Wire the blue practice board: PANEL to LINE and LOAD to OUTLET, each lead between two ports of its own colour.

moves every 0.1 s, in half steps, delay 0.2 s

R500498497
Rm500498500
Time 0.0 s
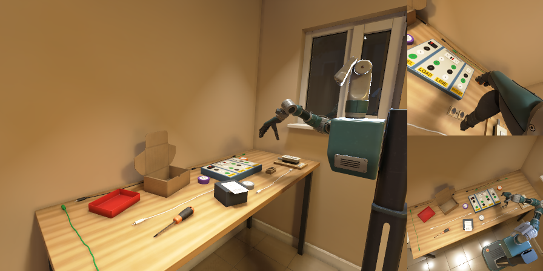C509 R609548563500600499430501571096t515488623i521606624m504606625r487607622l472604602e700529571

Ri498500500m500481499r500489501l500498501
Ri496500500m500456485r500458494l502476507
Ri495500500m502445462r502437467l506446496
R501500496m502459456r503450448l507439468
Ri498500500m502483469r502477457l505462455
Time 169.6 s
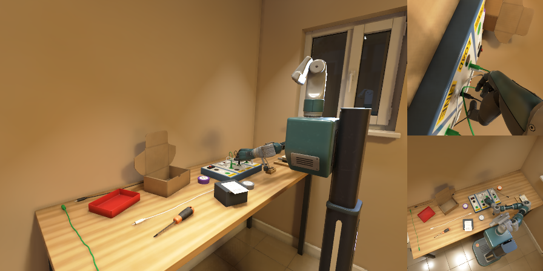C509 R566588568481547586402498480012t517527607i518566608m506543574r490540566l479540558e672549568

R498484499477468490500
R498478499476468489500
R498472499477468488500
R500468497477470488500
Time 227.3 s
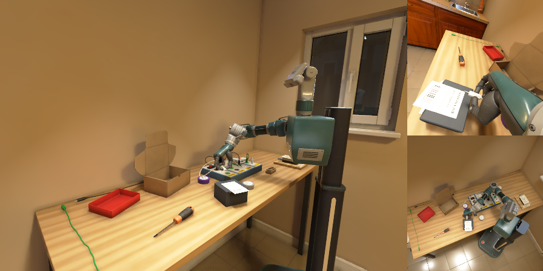C509 R531577484510596474407500463000t518536605i518557607m506545563r490543555l478542551e569545586

R542464527516464509500t502514493i503487492
R540464530516464509500t502509496i502491495m500501499
R536464532514466511500t501507497i501493496
R534464535513466512500
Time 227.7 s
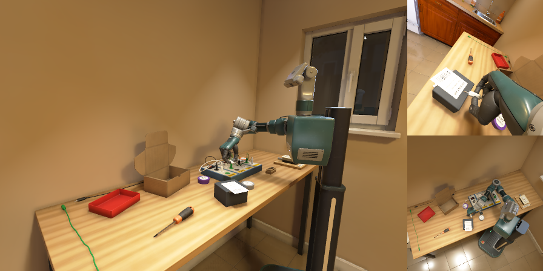C509 R540570491508599488420499441000t518536605i518557607m506545563r490543555l478542551e573537591

R532466537513464512500m500500501
R530466540513464512500
R528466543512466514500t502509496i502492496e546474539
R528468549511466516500t501508496
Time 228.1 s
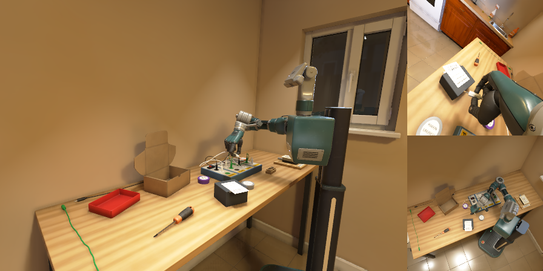C509 R546563499502600498437499423001t518535606i518558607m506546562r490543555l478542551e578531598

R528468553510464517500
R528470556508464516500
R526470562508466516500
R527470570508466516500t502509495
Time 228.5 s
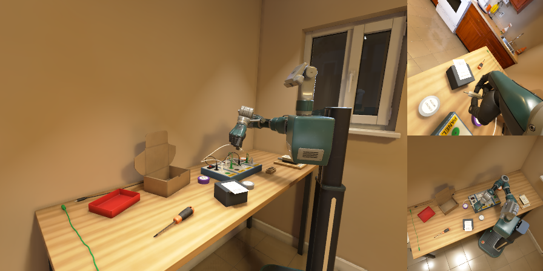C509 R551557510490599504457499410001t518536606i520558608m506546563r490543555l478542551e589527606

R530470580508466519500
R531472591507470520500t502511495i501490494
R534472601506474522500t502512494i502488493
R533476605506482522500t502514493i502487492
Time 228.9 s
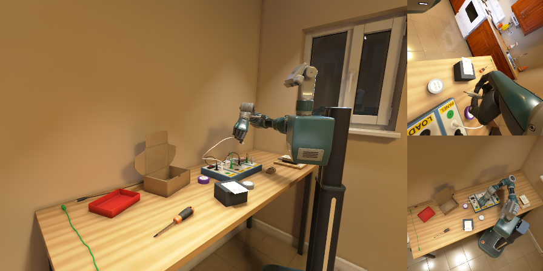C509 R556550525476597504480499402001t518536606i520558608m506546563r490543555l478542551e606527614

R533480605504488521500t503516491i500485490
R533486605503494522500t504517490i497485490
R532490607505498524500t504516491i502486492
R535498606505500526500t502511494i502490495m500500499
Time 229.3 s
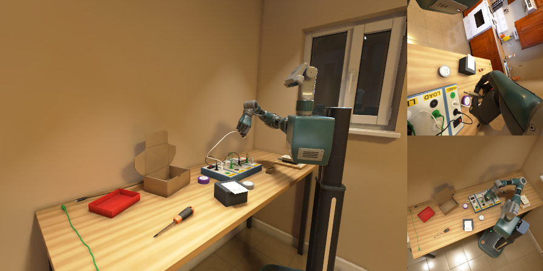C509 R562546547461592502491498400000t517536606i519557607m506546563r490543555l478542551e634527619

R536510602506500529500t502508496i501492496e658478449
R536534585505500534500i501493496
R533556560505500536500
R529582522505500536500t502511494i502491495
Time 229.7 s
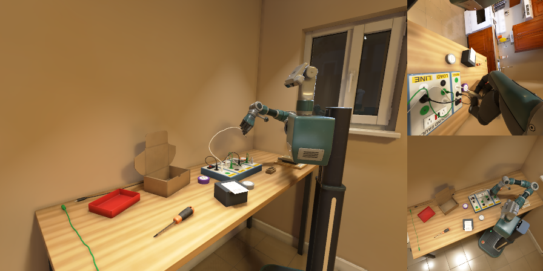C509 R568546568444583504491499400001t518535606i518557607m506546562r490543555l478542551e667522613

R521598488506498532500t501509495i501492496
R512606467504498525500t501511494i502490495m500500501
R504606458502498517500t501513494i502489494
R498598459501500508500t502514492i503487492
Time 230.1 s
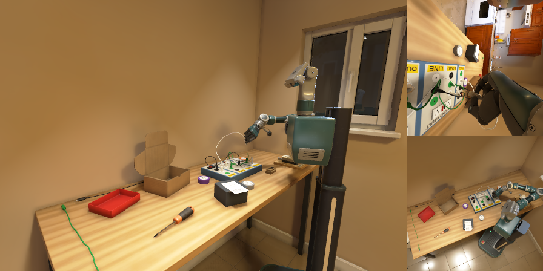C509 R572562572426567506491499400001t518535606i518557607m506546562r490543555l478542551e687521601

R495588466502500504500t502516491i503486491
R493572480t503517489i504484490
R492556491500500500500t503517490
R494532498
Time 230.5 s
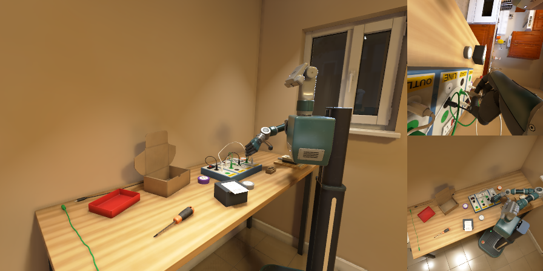C509 R572581565422562507491499400000t518536606i519557607m506546563r490543555l478542551e686522602

R497512498t502513493i503488493
Rt501509496i502492496m500500499l500500499
Rt501507497i502493497
hold
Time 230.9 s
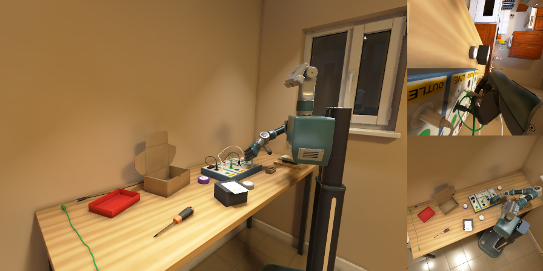C509 R571587565422562507491499400000t519536605i518557607m506546563r490543555l478542551e682524605

Rl501500501
hold
R497498498
hold
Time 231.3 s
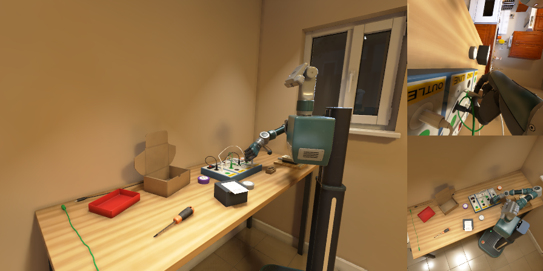C509 R571587565422562506491499400001t518536606i520558608m506546562r490544555l478542550e682524605

R498498496
hold
hold
hold
hold
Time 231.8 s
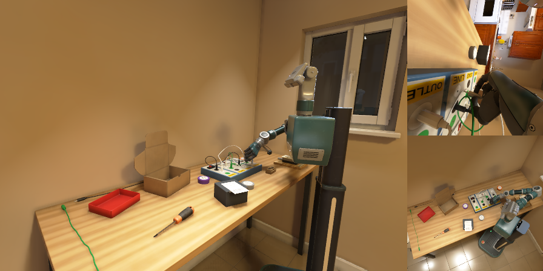C509 R571587564422562506491499400001t518536606i520558608m506546562r490544556l478542551e681524605

hold
R498504499500500513500
R498508499499500524500
R500510500499502532500
R498510499500500530500t500508496i500492496m500500501e548584456
R497512498499500522500e534576461
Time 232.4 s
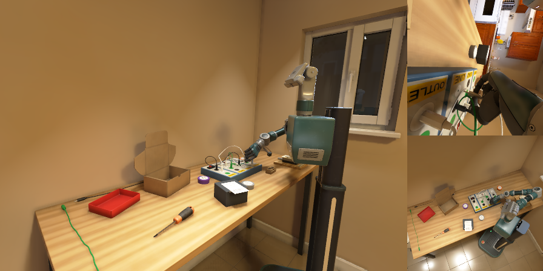C509 R571588565417556506491498400001t518536606i520558608m506546562r490544556l478542551e684528603

R498514496499500512500e520552473
R500514497e508532483
R498514499e506524489
R498514499e503518492
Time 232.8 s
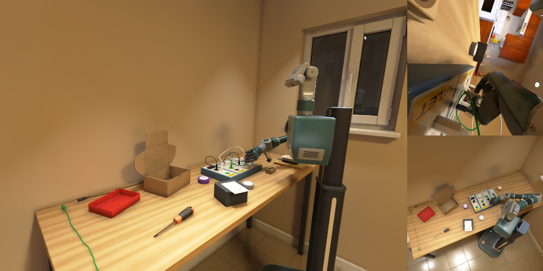C509 R570590565410542507491496401001t518536606i518558608m506546563r490544556l478542551e691541596

R500514497e503516492
R500508497
Rt502509495i502491495
Rt502511494i502489494
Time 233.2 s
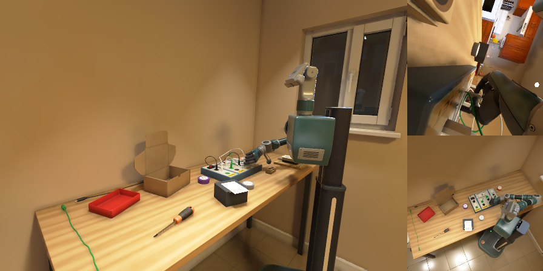C509 R570592565409542507491496401001t517536606i518558608m506546563r490544556l478542551e691545595

Rt502513493i502488493
Rt503515492i503486492
Rt503516491i503485491
Rt504518490i504483490
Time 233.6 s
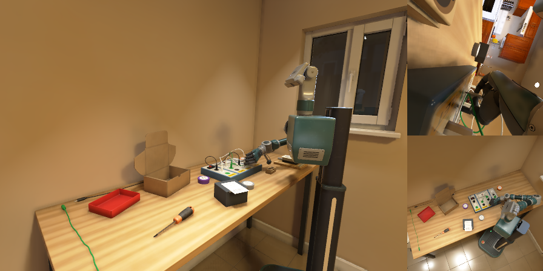C509 R570592565409542507491496401001t517536606i518558607m506546563r490544556l478542551e691545595

Rt503518490
R500504500t504523484i505478484
R502508501501498496500t505525483i506477483
R502514501500500493500t505525482i506477482
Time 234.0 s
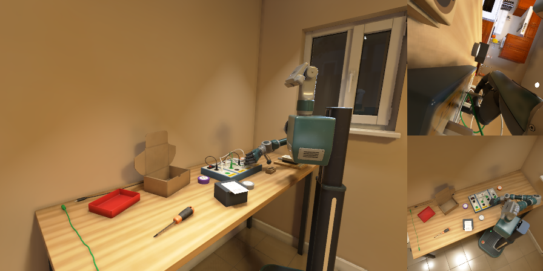C509 R570592565410542507491496401000t517536606i518557608m506546563r490544556l478542551e691545595

R502518501499500492500
R503518502499500494500
R503522502
R503522502501500496500
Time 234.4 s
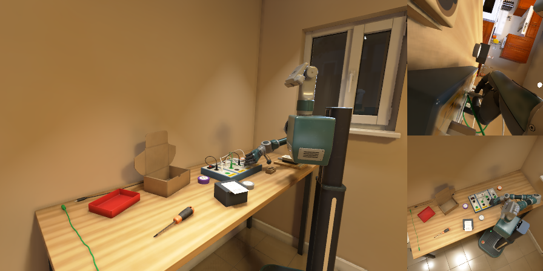C509 R570594565411545506491496400000t516537606i518558608m506546563r490544556l478542551e690544596

hold
hold
hold
R500506500
